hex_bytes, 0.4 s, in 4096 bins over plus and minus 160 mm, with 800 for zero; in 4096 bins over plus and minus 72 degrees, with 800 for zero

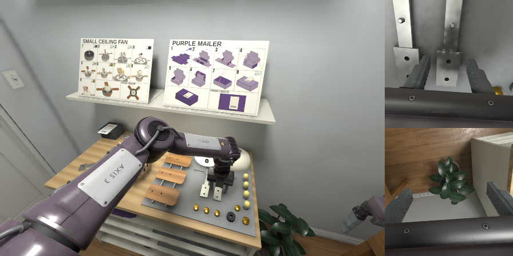R 459 438 155, 0 100 0, -95 0 32, 110. L 123 640 418, 0 100 0, 97 0 -26, 53. Base. Head 19 34. Camera 1493, 0 56 83, 100 0 0

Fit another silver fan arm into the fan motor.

800800800800800800000804802883800800800838800800800800800
